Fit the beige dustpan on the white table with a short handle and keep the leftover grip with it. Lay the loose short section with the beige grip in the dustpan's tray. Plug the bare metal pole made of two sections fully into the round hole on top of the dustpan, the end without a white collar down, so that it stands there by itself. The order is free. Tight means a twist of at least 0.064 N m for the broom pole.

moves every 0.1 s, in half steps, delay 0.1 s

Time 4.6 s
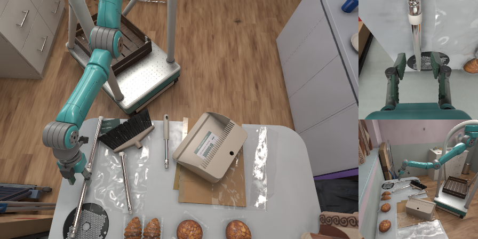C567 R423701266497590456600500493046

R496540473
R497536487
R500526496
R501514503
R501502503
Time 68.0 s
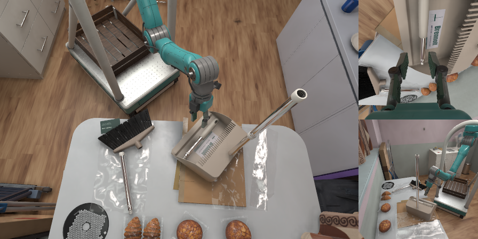C567 R531684324507595470575475439038

hold
hold
hold
hold
hold
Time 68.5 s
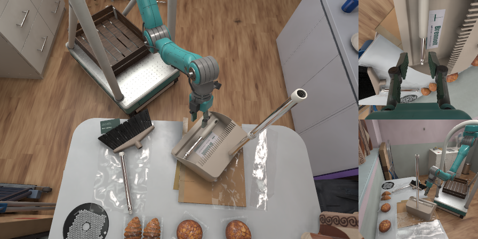C567 R531684324507595470575475439038

done
